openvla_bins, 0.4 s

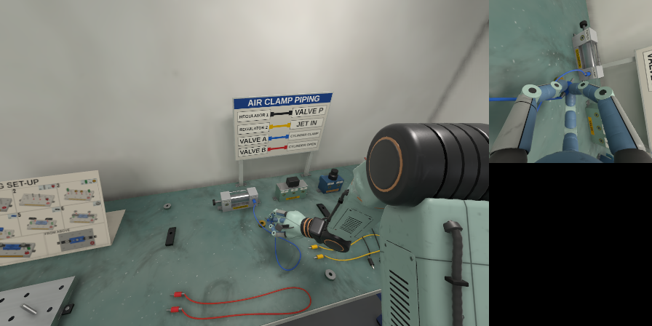R 105 220 709, -61 10 79, 43 -79 43, 6, tips 0 -14 146, 4 3 143, -12 7 147. Base. Head -13 33. Camera 1528, 0 -83 -55

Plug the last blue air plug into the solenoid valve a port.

175 120 161 129 174 160 0 128 128 128 128 128 128 128 128 128 128 128 128 128 128
